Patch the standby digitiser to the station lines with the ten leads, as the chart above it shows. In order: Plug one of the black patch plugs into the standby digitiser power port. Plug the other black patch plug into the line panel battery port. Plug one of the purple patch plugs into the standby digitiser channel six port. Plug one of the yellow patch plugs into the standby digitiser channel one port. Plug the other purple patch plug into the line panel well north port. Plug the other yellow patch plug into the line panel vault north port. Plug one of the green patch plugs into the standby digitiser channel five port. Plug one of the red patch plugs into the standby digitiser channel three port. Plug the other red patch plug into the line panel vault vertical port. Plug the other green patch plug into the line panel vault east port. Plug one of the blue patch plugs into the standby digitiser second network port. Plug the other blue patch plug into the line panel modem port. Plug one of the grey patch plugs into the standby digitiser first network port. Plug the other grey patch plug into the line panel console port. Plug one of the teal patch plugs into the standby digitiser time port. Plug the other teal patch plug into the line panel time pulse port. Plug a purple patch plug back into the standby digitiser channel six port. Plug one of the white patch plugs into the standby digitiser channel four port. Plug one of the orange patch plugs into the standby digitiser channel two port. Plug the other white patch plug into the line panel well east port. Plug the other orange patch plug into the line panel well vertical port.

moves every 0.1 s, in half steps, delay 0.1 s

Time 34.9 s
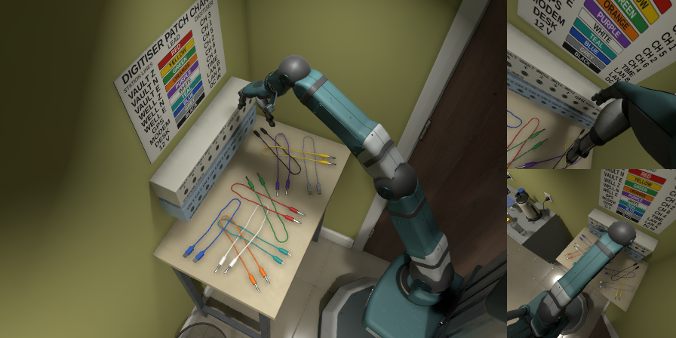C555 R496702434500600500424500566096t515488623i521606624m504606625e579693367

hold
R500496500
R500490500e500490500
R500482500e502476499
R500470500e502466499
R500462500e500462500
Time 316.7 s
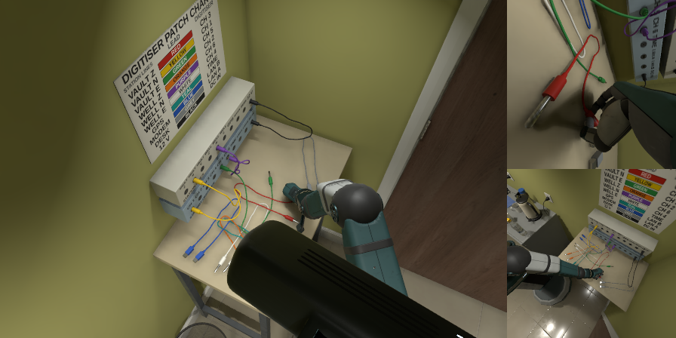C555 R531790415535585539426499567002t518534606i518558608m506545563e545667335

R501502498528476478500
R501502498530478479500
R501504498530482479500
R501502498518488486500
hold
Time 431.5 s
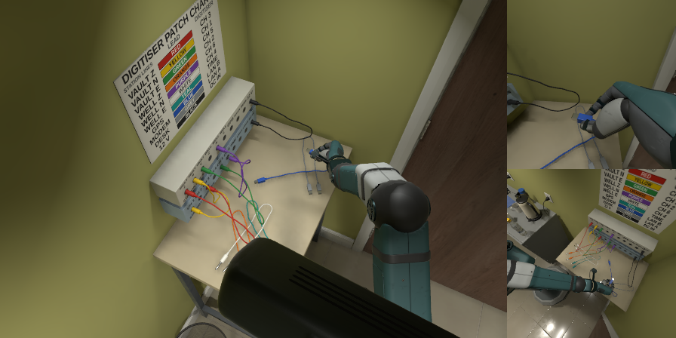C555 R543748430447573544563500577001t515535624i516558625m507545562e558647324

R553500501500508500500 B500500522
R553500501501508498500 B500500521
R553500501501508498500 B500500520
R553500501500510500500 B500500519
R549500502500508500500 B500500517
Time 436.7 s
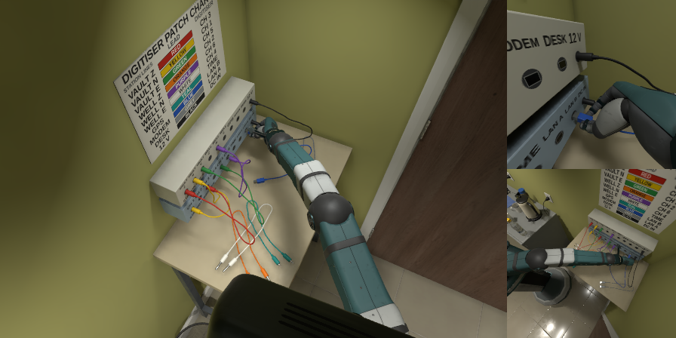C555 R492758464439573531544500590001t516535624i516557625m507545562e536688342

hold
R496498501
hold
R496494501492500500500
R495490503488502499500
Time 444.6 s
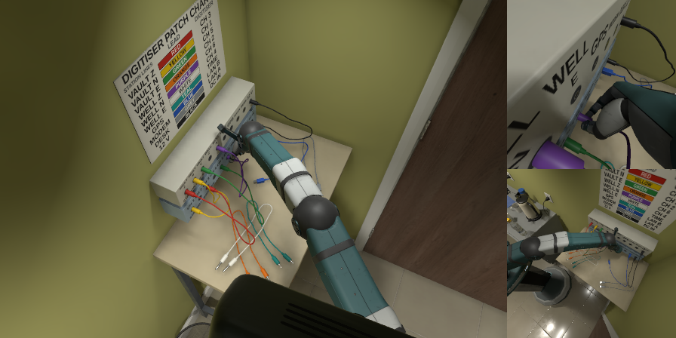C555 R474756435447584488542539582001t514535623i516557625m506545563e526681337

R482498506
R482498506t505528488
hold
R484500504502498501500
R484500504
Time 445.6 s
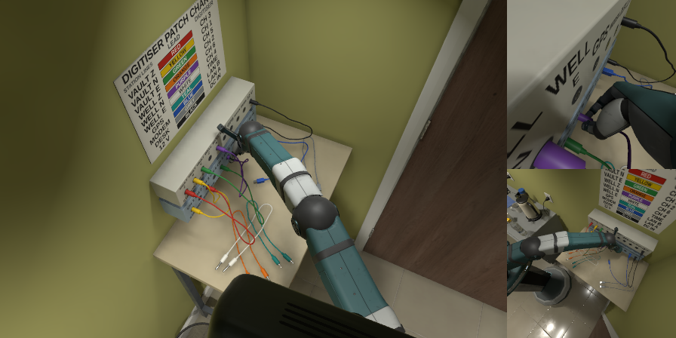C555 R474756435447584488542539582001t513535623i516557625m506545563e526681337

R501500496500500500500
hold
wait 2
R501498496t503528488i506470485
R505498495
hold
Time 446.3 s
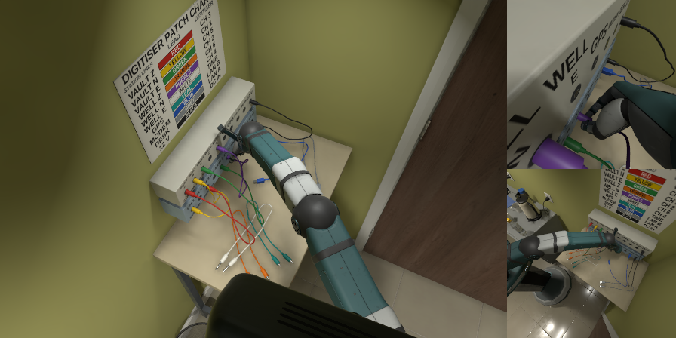C555 R474756435447584488542539582001t514535624i516557625m506545563e527680337

hold
R502500499t501521492i504477490
R501500498t500508498i501492498
R499500498t500499500i500501500
R501498498t500497500i499503500
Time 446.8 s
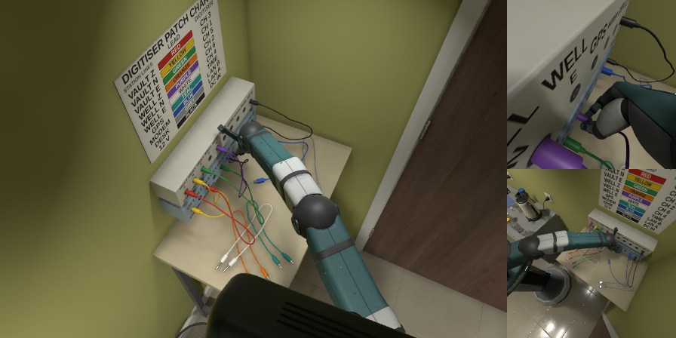C555 R474756435447584488542539582002t515535624i517558626m506545563e527680337

R506492500500502500500t500495499i499505499
R512482503t500493500i499506499m500499505
R520468503500502500500t500496500m500499504
R526462505500504500500m500499508
R517472505m500500504
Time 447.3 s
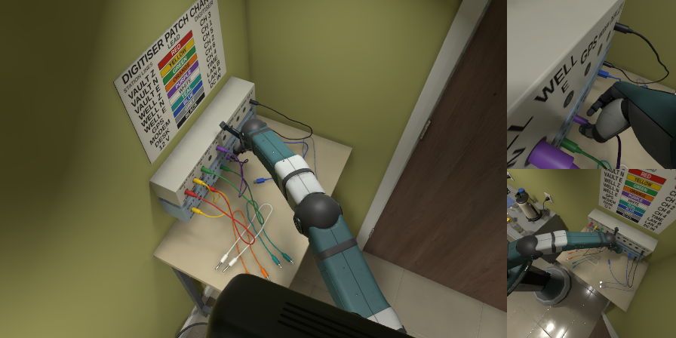C555 R477753435447584489543539581011t514528624i515565625m506544566e528677336

Rm500501504
R500498500i500499500m500500502
Rm500500502
R504498501t501500500m500499503
R522498512502500499500t501504499i501496499m500500501
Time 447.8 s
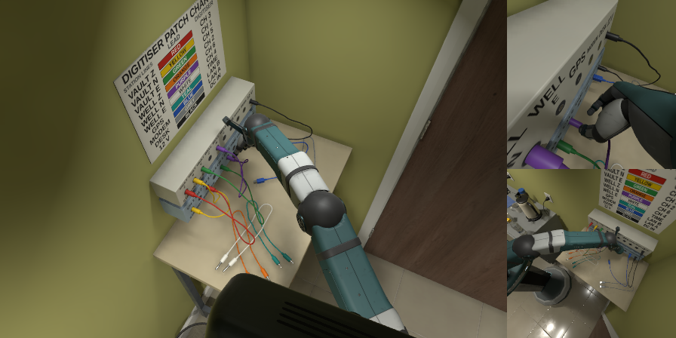C555 R479749436446584489544539581012t515528624i515566625m506544571e529675336

R544496522506500500500t500501500i500498500m500500502
R577498520509496496500t501505499i501495499m500500499
R603502510513490489500t500498501i499502501m500500501
R607518486517478484500m500500501
R594536463516468477500
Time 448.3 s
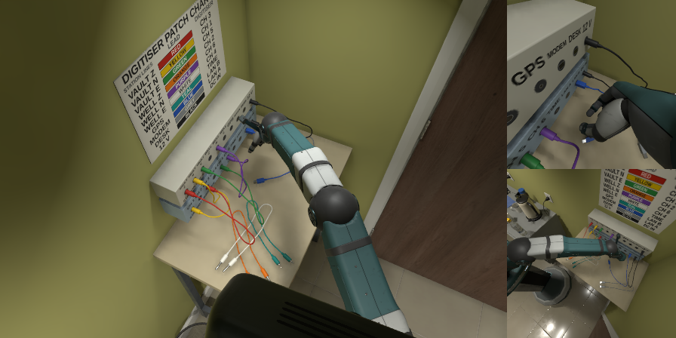C555 R495749440450586494543531585007t515531623i516562625m506543573e536669336

R563556456517460475500
R529576460519454474500
R502586469519454474500
R485584478516458477500
R481566485513468483500
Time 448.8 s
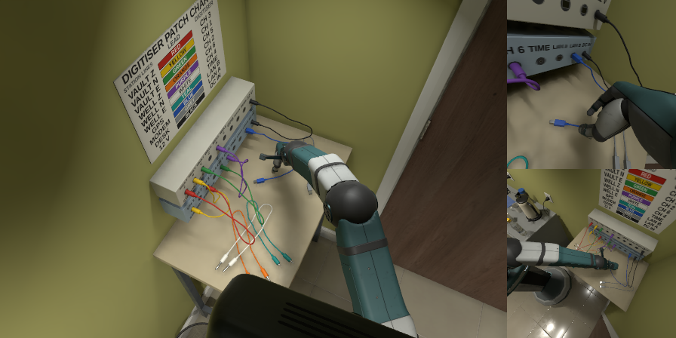C555 R509766430474596495511508599011t515528624i515566626m506543574e541663334

R484544490509478488500
R491522494
hold
R500500500500500500500
hold
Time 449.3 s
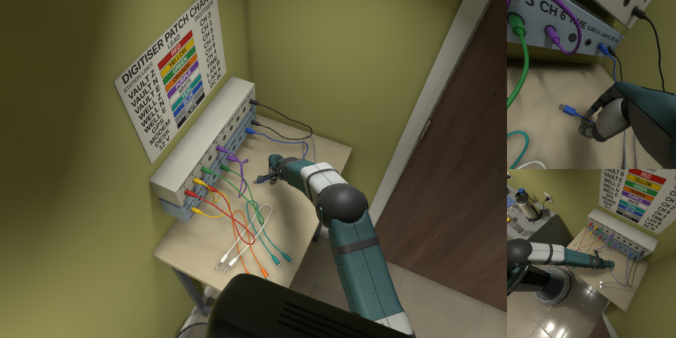C555 R506777428484599499494500600011t515528624i515566626m506543574e538667336

R496500501500498500500
R482508508501492496500
R467518516502484492500
R457524522503480490500
R460524521503480490500
R477522510502488494500
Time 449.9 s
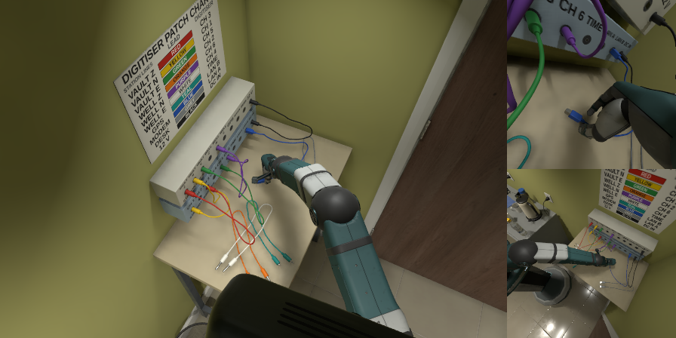C555 R500780431490599498483500599011t515528624i515566626m506543574e535674338

R493522502
R498522501
R500522500
R500514500
hold
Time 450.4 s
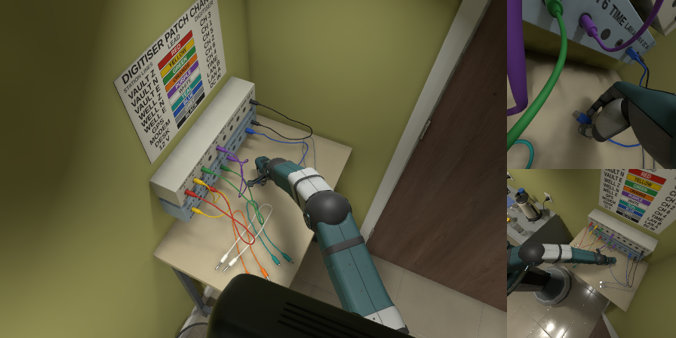C555 R497787432492600498478500598011t515528624i515566626m506543574e533681340

hold
hold
Rt500505500i501494500
hold
Rt500505500i501493500
Rt500505500i501494500
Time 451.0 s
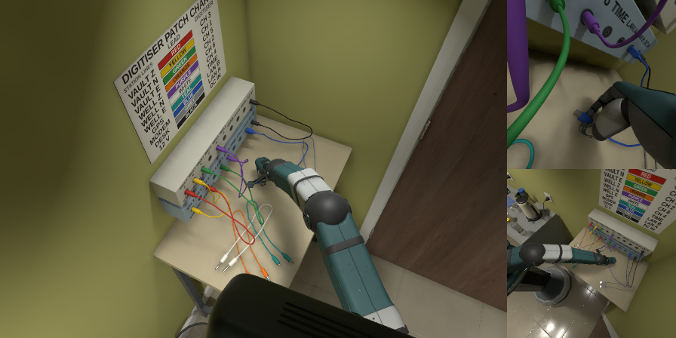C555 R497787432492600499478500598006t515531624i516562626m506543574e533681340

Ri500495500
Rt500503499i500496498
Rt501507498i501492497m500500498
Rt501510496i502489495m500500497
Ri502490496
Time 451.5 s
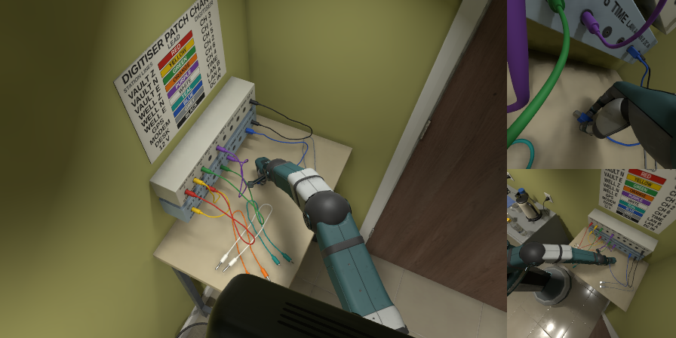C555 R497787432492600499478500598003t515533625i516558626m506543574e533681340

Rt501511497i502489497m500500497
Rm500500497
Rm500500497
hold
Ri501489496m500500497
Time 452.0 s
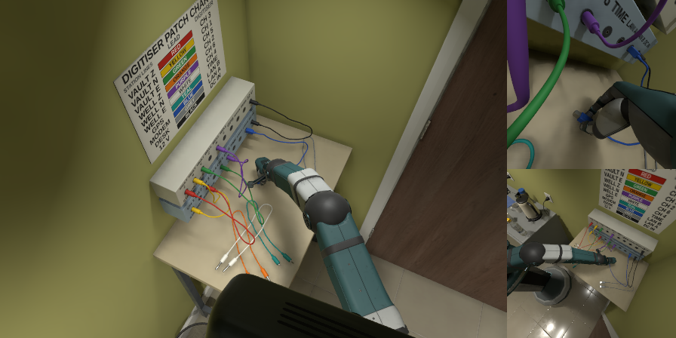C555 R497787432492600499478500598002t515534624i516558626m507544569e533681340

hold
R502500499498508506500
R504500499498522516500m500500497
R506502500498532524500
R506502500499536529500
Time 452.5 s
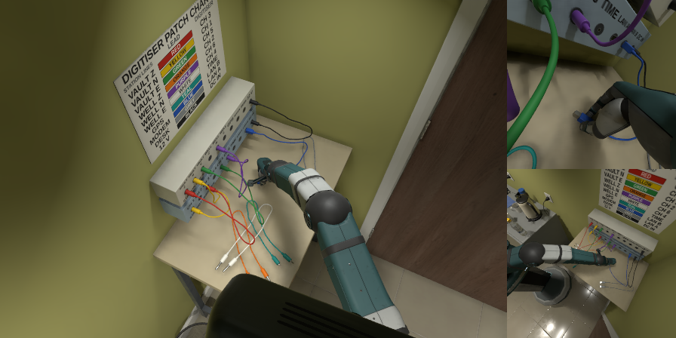C555 R497787432484599499489499599002t515533624i516557626m507544565e534680340

R505502497501534529500m500501498
R505504497503532530500
R505506497505530530500
R505506497507530531500
R505508495507528531500
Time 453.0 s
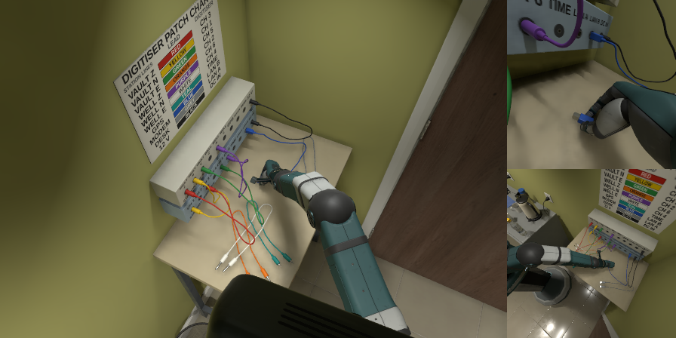C555 R498787432458590510521499598002t514534624i516558626m507545563e535678339

R503508495510526532500
R503510495514524535500
R503510495514524535500
R503512495514520535500
R503512495518518534500
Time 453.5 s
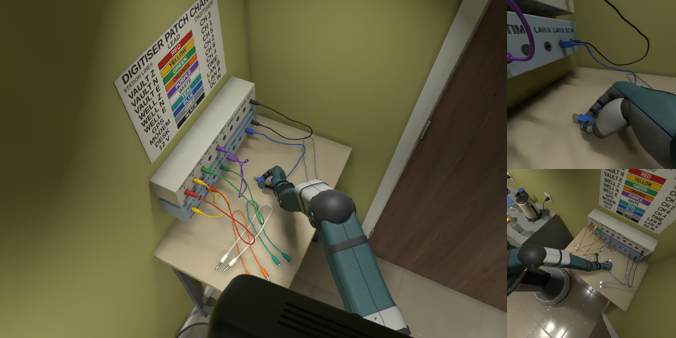C555 R498788432435568534546499589002t515534624i516557626m507545563e535681340

R503512495520516534500
R503514495520514536500
R501510496516510527500
R501506498509504513500
hold
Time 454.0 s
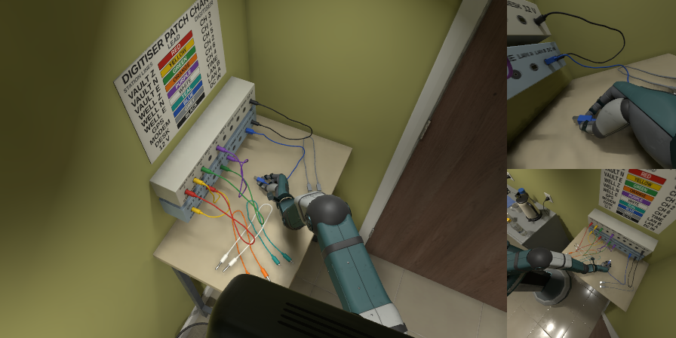C555 R498788431425545549555500584002t516534625i516557626m507545563e535689342

hold
Rt501514495i502487495m500500501
Rt502524491i504478490
Rt503531486i506471485
hold
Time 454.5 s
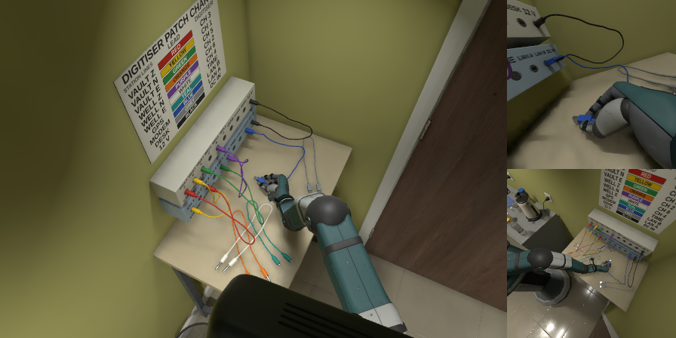C555 R498788431425544549555500584002t516534624i517557626m507545563e535690342

Ri505471485m500500499
hold
hold
R500494500
R504484499
R519462497501502498500
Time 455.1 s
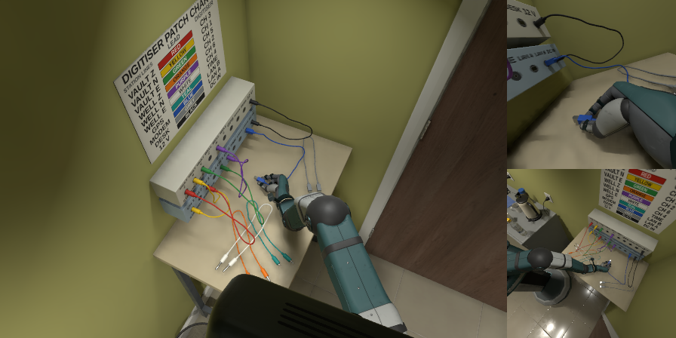C555 R498788431425544549555500584001t516535624i516557625m507545563e535689342

R535442491502504494500
R554422483500504492500
R562408477501506490500
R552392476503504490500
R533380476505500489500
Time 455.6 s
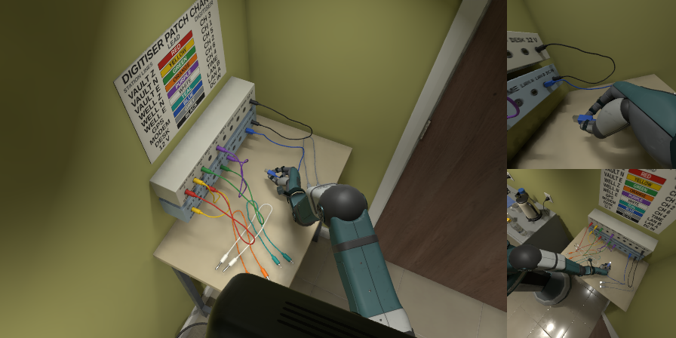C555 R510771428429548552558496582001t515535624i516557625m507545563e541671338

R515372475507498489500
R499372473506496491500
R480378464507492489500
R467386452509488490500
R453402436509484490500
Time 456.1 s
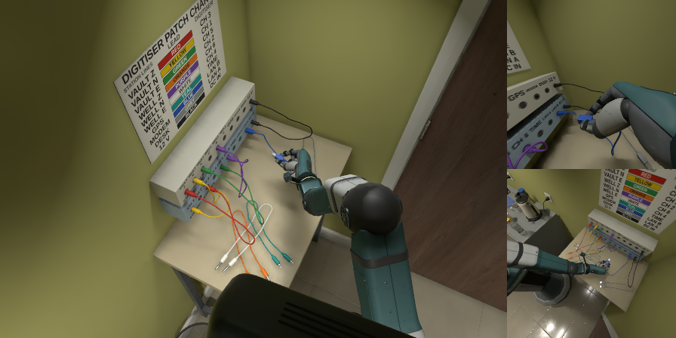C555 R513737420432551553555486583001t515535624i516557625m507545563e546644320

R442422427509482488500
R448448437508484492500
R460470455505488495500
R475486475503492497500
hold
